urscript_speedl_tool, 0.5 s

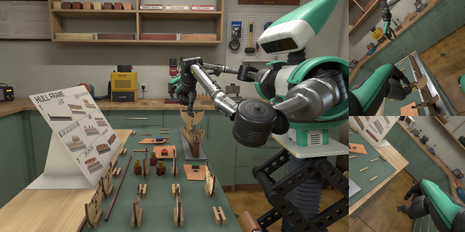R 5 162 1413, 0 100 0, -98 0 -21, 5, tips 15 33 124, 16 61 125, 6 43 74, -10 40 66, -22 39 60. L 63 172 967, 1 100 8, 13 8 -99, 0, tips 15 -39 124, 17 -54 125, 7 -45 63, -10 -43 56, -22 -41 51. Base. Camera 335, 0 19 98, 100 -1 0

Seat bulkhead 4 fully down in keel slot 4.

speedl(in_tool([0.000, 0.000, 0.000, 0.00, 0.00, 0.00]), a=5) # right
rq_move(242) # right
set_thumb([0.000, 0.000, 0.000]) # right
set_index([0.000, 0.000, 0.000]) # right
set_middle([0.000, 0.000, 0.000]) # right
set_ring([0.000, 0.000, 0.000]) # right
set_little([0.000, 0.000, 0.000]) # right
speedl(in_tool([-0.002, 0.005, 0.030, -0.07, -0.01, 0.04]), a=5) # left
rq_move(254) # left
set_thumb([0.003, -0.001, 0.000]) # left
set_index([0.000, 0.000, 0.000]) # left
set_middle([0.000, 0.000, 0.000]) # left
set_ring([0.000, 0.000, 0.000]) # left
set_little([0.000, 0.000, 0.000]) # left
set_base([0.000, 0.000, 0.000])
